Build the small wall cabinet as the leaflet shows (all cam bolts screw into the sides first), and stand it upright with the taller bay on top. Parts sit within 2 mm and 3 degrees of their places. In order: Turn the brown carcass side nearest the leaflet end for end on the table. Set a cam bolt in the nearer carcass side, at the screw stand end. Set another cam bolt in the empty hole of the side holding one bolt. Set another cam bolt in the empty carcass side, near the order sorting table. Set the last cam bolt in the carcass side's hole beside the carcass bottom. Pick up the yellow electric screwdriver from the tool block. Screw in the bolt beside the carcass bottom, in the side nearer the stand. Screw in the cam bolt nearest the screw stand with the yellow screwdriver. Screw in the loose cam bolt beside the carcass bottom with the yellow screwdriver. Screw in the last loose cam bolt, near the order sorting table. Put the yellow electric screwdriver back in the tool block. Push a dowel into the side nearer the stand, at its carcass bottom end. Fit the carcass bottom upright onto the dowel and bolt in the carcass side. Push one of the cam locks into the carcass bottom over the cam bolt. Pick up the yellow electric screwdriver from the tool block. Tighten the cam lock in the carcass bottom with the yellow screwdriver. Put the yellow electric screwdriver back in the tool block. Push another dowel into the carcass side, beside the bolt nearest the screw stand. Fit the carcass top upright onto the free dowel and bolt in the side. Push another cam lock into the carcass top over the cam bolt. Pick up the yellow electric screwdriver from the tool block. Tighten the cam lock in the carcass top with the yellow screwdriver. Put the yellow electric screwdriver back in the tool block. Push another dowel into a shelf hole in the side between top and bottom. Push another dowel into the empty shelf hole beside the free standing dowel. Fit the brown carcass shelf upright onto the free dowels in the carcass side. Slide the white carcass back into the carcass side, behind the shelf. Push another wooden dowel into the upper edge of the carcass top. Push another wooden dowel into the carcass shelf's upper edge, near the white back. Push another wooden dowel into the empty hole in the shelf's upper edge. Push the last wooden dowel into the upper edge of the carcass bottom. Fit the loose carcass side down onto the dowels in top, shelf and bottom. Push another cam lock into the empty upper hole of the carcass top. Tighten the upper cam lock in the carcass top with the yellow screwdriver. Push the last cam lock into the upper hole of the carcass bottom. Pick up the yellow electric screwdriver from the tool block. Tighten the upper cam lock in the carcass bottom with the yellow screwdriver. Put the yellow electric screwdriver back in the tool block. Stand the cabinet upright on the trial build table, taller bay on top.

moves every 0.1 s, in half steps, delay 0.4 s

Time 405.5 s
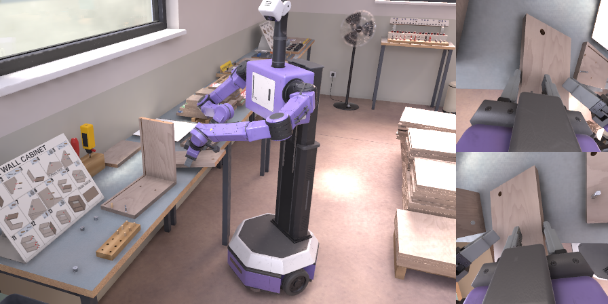C525 R469703693446582478529542586048e475675784 L460702665471582550529458586047e551637606

R496510489e514514504 L508518525
R496510489e514512504 L508516525
L508510525
hold
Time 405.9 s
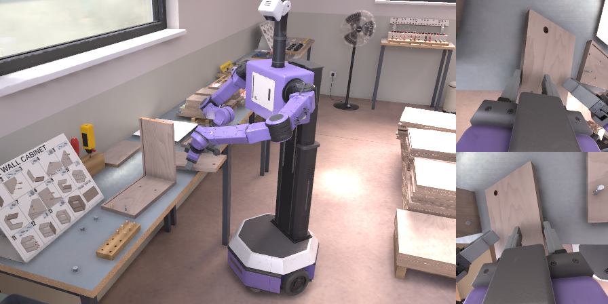C525 R470707693446582479530542586048e479679785 L460706664471582550529458586047e551639607

hold
hold
hold
R500498500 L504498511
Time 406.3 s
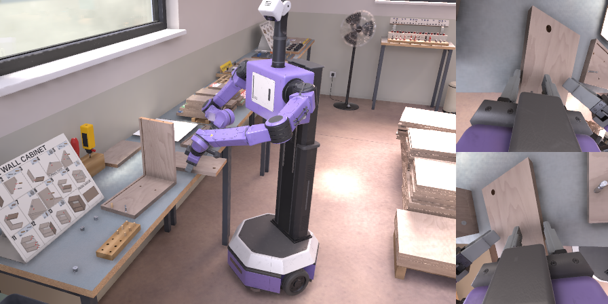C525 R470709693446582479529542586047e481680785 L460709665471582550529458586047e551640607

R503494510 L498494501
R504474511e505502515 L497474499
R500450508e521518500 L497450499504500499510
R501432504e524522484 L500432500
R501432502e520518477 L500432500500500500492
